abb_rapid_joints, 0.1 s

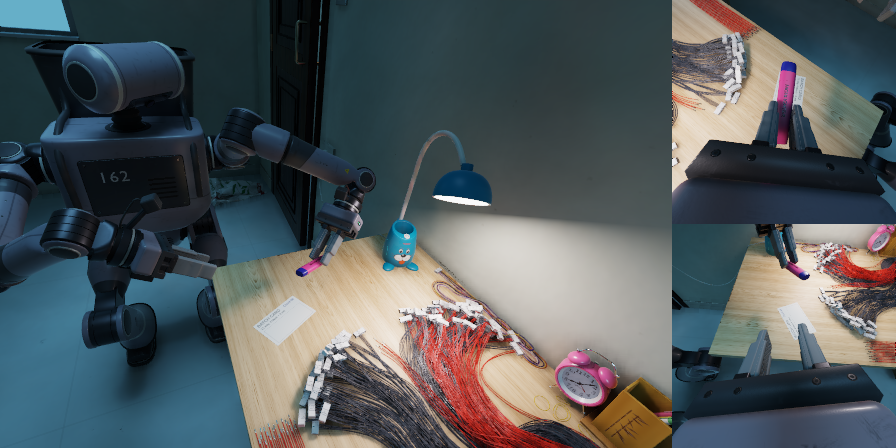R joints 71 3 -46 75 -93 74 -48, 497 111 164, -1 84 -54, 96 15 22, 39. L joints 120 -6 118 93 96 101 -136, 497 355 124, 42 -64 -65, -85 -52 -4, 20. Torso joints 58. Camera 1026 92 588, -74 41 -53, 43 90 10
T_ROB_R: MoveAbsJ [70.7,3.4,-45.9,74.8,-92.8,74.0,-47.6], vmax, fine, tool0;
T_ROB_R: g_MoveTo 39.2;
T_ROB_L: MoveAbsJ [120.3,-6.4,118.2,92.7,95.6,101.3,-135.8], vmax, fine, tool0;
T_ROB_L: g_MoveTo 19.6;
Set_torso [57.6];

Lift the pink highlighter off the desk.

T_ROB_R: MoveAbsJ [74.1,-2.1,-49.6,69.6,-97.6,71.5,-49.1], vmax, fine, tool0;
T_ROB_L: MoveAbsJ [123.1,-10.2,123.0,94.8,93.2,99.4,-148.8], vmax, fine, tool0;
T_ROB_L: g_MoveTo 0.0;
